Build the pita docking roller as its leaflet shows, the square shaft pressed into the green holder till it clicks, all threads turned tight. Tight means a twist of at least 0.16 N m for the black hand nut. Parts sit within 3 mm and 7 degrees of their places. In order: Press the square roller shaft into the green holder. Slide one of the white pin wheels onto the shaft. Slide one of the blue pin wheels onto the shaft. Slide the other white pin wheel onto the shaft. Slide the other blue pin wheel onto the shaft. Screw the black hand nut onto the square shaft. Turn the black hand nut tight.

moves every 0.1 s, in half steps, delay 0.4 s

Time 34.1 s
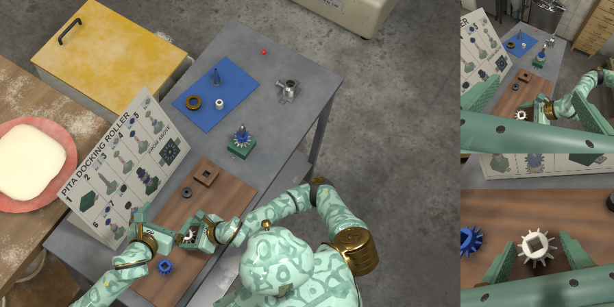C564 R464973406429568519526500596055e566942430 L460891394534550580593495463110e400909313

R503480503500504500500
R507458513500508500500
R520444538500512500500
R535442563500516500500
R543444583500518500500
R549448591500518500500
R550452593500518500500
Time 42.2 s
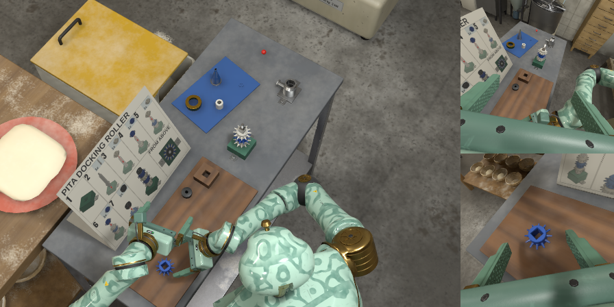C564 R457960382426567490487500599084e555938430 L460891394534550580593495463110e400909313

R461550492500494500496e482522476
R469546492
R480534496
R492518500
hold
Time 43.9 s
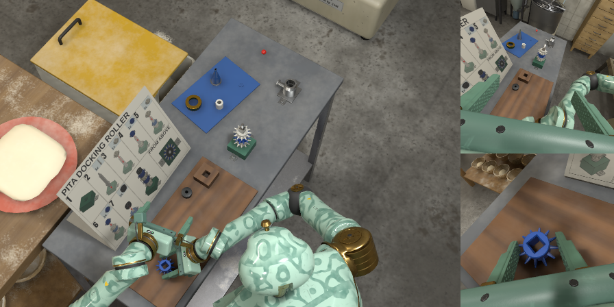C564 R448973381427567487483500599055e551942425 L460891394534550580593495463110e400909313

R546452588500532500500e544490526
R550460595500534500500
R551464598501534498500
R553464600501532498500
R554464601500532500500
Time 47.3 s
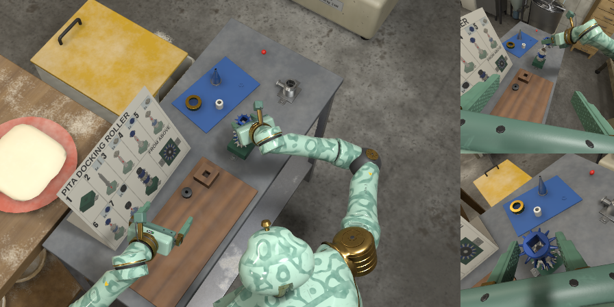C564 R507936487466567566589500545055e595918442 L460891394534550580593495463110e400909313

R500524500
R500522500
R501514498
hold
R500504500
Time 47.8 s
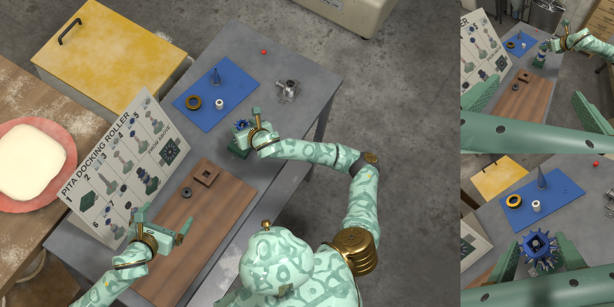C564 R507944487466567566589500546055e596921441 L460891394534550580593495463110e400909313

hold
R500500500500500500500
hold
hold
hold
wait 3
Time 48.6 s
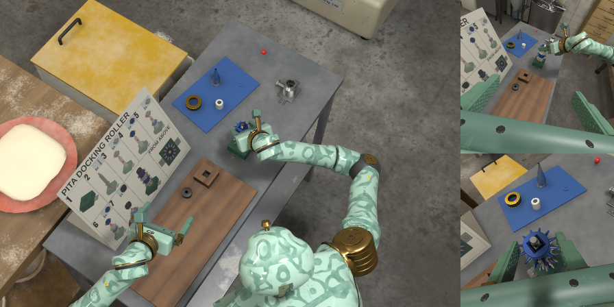C564 R507946487466566566589500545055e596922441 L460891394534550580593495463110e400909313

hold
R500500500500500500523
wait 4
R505496489
R515496473501500498500
R515496450497502497500
R511498430492504498497
R491504428485506495500
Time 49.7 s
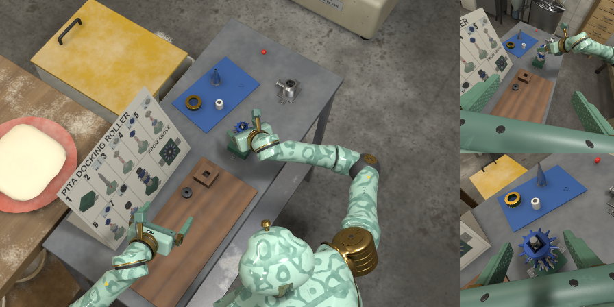C564 R507946487466566566589500545078e596922441 L460891394534550580593495463110e400909313

R465514439474510490500
R445524447468514490500
R436526451466514489496
R434524450466514489500
R434522450468514490500
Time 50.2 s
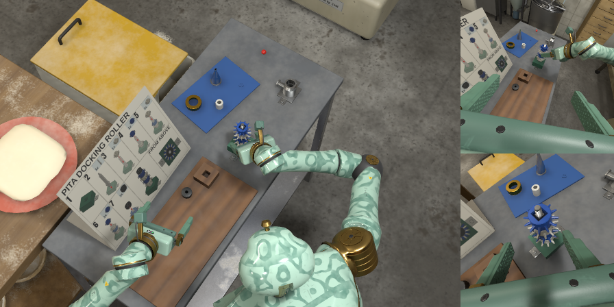C564 R507946472470572562591502542075e592923441 L460891394534550580593495463110e400909313

R431524451468514490500
R431524451468512490496
R432522449468514490500
R434522450467514492500
R433520452467514492500
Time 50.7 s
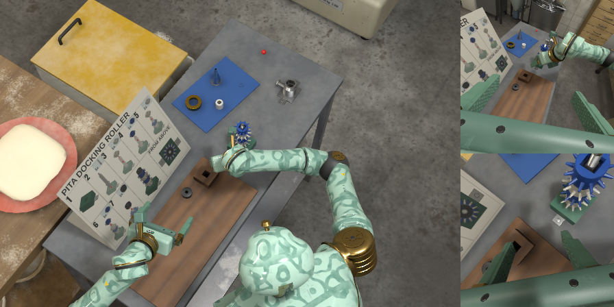C564 R492953461483589543595504530071e571922443 L460891394534550580593495463110e400909313

R435520454469512492497e416496461
R444516459475510494500
R460514469480508496500
R478506483490504499500
R492502493496502501500
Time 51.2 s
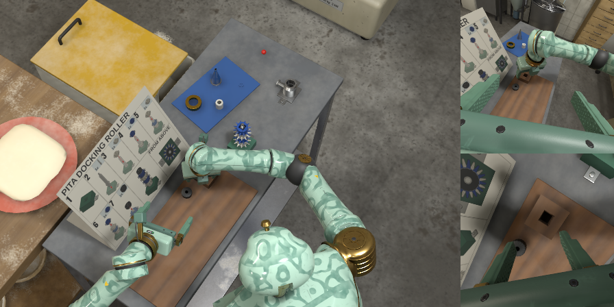C564 R474959448496599515599501517067e547918437 L460891394534550580593495463110e400909313

hold
hold
hold
hold
hold
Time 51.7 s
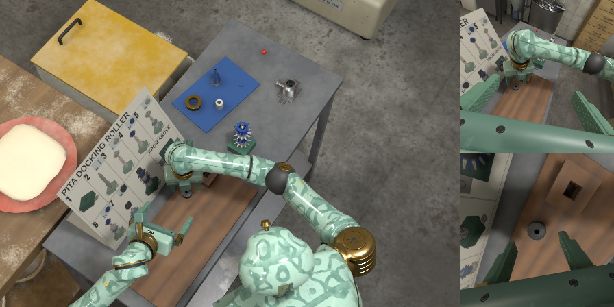C564 R464962441501600500599499510064e535917430 L460891394534550580593495463110e400909313

R502498501
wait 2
R500502500500500500495
R500514500
R500528500500500500493
R502538501
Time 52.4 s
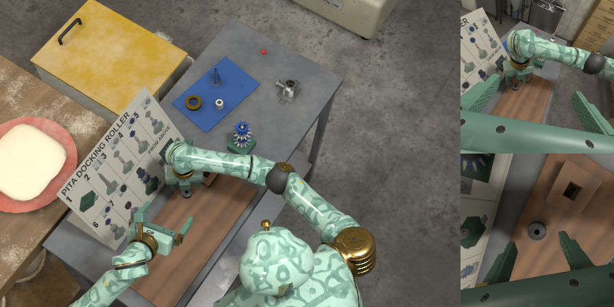C564 R464962442500600500599500510064e535917431 L460891394534550580593495463110e400909313

R502542501502500501495
R500540500
R500532500500500500500
R500518500
hold
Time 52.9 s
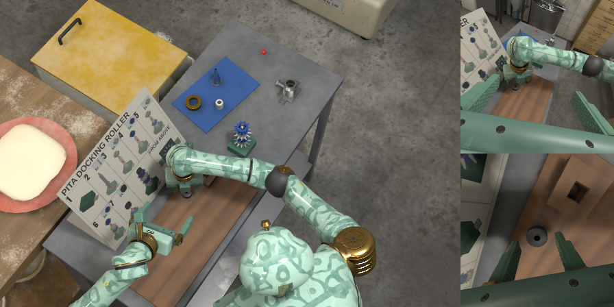C564 R464969442500600500599500510048e535920430 L460891394534550580593495463110e400909313

hold
R501498498500500500474
hold
hold
hold
hold
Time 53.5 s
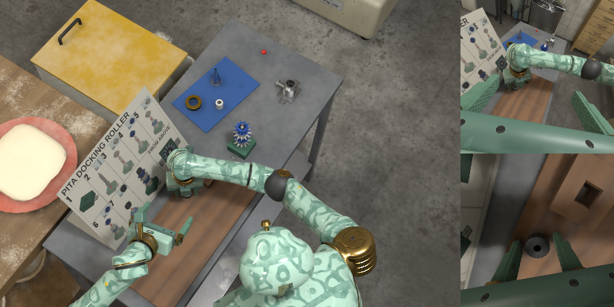C564 R464974442501600500599499510048e535923428 L460891394534550580593495463110e400909313

hold
R504482501500494500500
R508464507500484500500
R521446519502474501500
R534436532500468500500
R545436545500464500500
R552440554500462500500
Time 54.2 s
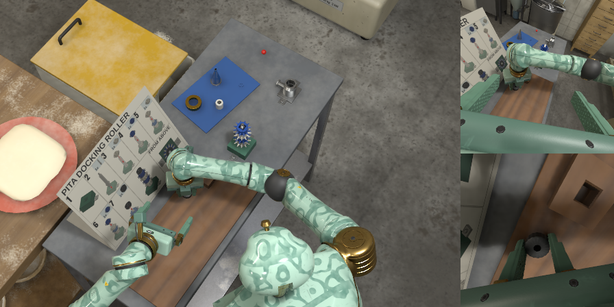C564 R464973442501600500599499512034e535923428 L460891394534550580593495463110e400909313

R556442555500460500500
R556442555500460500500
R556442555500462500500
R556442555500462500500
R556442555500462500500
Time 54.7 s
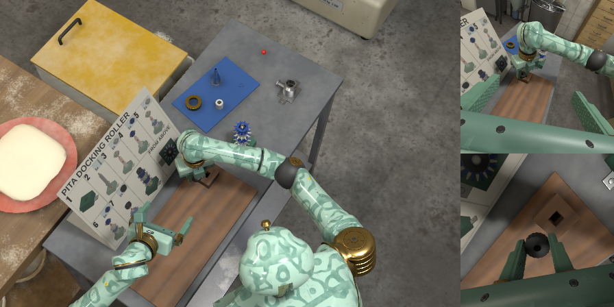C564 R475956453500600501590500543034e545915438 L460891394534550580593495463110e400909313

R556444555501462498500e534460519
R555452557501462498500e534460517
R555462557500464500500e533466515
R556478555502466501500e534482511
R555490553502468501500e529494507
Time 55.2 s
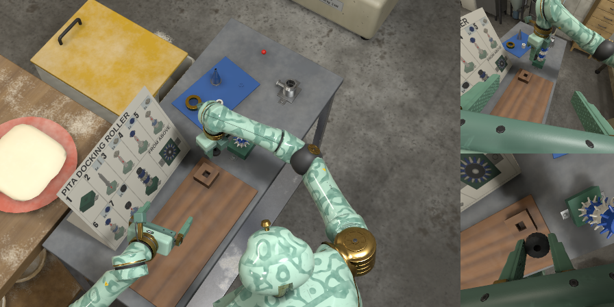C564 R490941468500600500569500573034e556907444 L460891394534550580593495463110e400909313

R543500543500474500500e522500503
R532504533500482500500e518496503
R517502518502490501500
hold
hold
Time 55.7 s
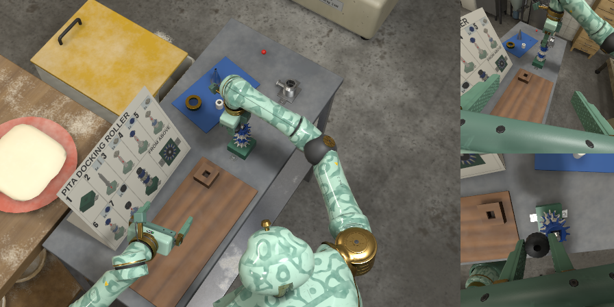C564 R505935482500600500542500591034e563902446 L460891394534550580593495463110e400909313

hold
R501500498
R503502499
R503504499
R503508499
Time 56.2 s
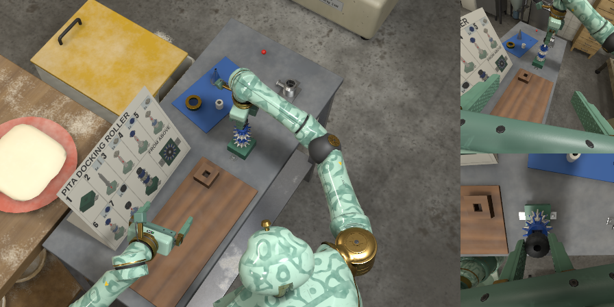C564 R508935486500600501536499593034e565902447 L460891394534550580593495463110e400909313

R503510499
R501510498
R501510498
R501510498
R500510500
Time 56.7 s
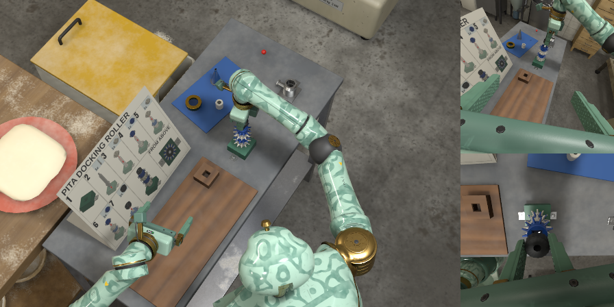C564 R508937486500600501537499593034e565903447 L460891394534550580593495463110e400909313

R500512500
R501512498
R503498499
hold
hold
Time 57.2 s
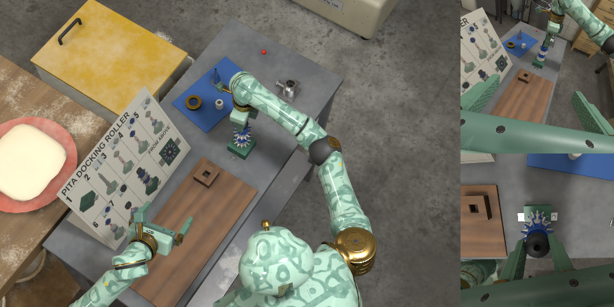C564 R508939486500600501537499593034e565905446 L460891394534550580593495463110e400909313

hold
hold
hold
R503498499498546499500
R503498499498592499500
R501498498498612499500
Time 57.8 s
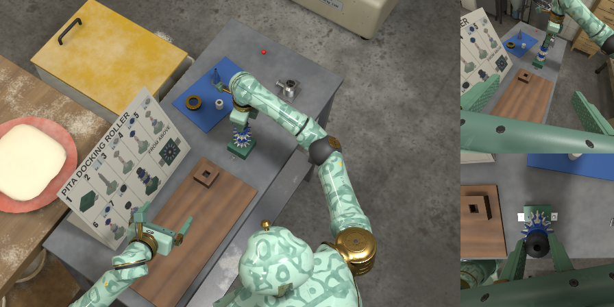C564 R508939486500600501537499593034e566905446 L460891394534550580593495463110e400909313

R501498498496614499500
R501498498496614501500
R501498498496612501500
R501498498496612501500
R501498498497612501500
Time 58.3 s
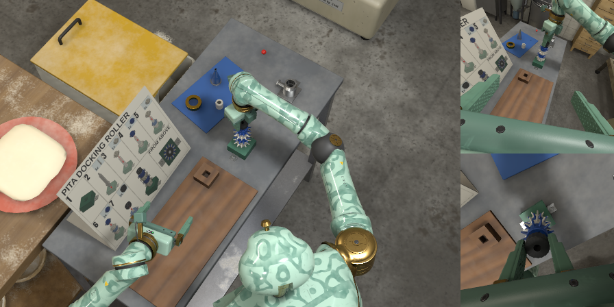C564 R508939486500600501590499544034e567901447 L460891394534550580593495463110e400909313

R501498498497612501500
R501498498497612503500
R501498498497612503500
R499498497497612501500
R499500497497612501500
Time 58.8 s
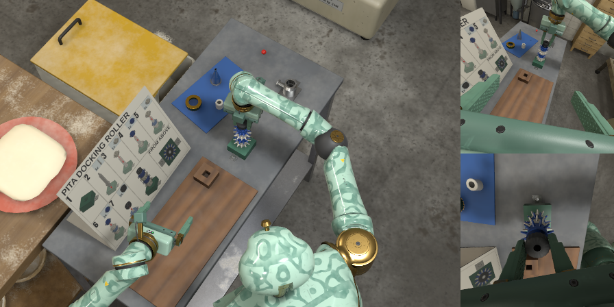C564 R508940486501600501589500454034e569896448 L460891394534550580593495463110e400909313

R499500497497612501500
R499500497496612501500
R499500497495612503500
R499500497497612503500
R499500497495612503500
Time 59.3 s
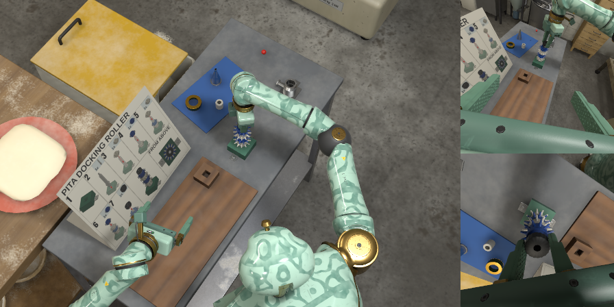C564 R508940486500600501505501400034e570891448 L460891394534550580593495463110e400909313

R499500497495612503500
R499500497495612503500
R499500497495612503500
R498500499497612503500
R498500499497612503500e495474496
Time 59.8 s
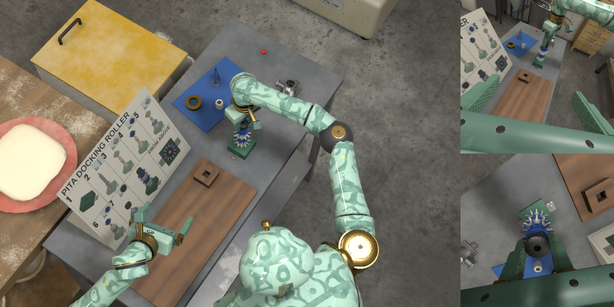C564 R508940486500600502416501446034e571886447 L460891394534550580593495463110e400909313

R498500499497604503500
R498500499499566504500
R498500499499524502500
hold
hold
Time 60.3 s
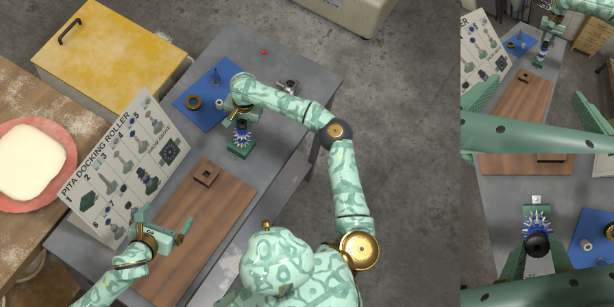C564 R508940486501600501415500552034e569879446 L460891394534550580593495463110e400909313

R501500498501454503510
R501500498501406503509
R498500499501386503500
R500498500502386501500
R502498501502388501500
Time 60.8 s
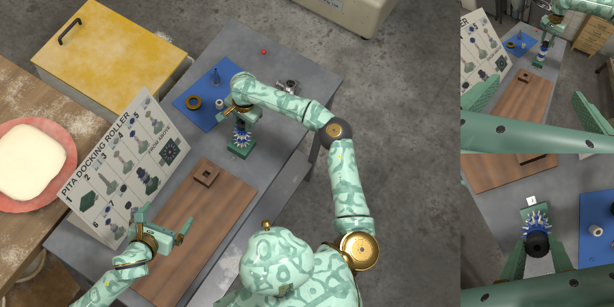C564 R508940486501600501419500558034e569878446 L460891394534550580593495463110e400909313

R502500501502388501500
R503500499502388501500
R503500499504388499500e501516503
R501500498504388499500
R500498500502388501500
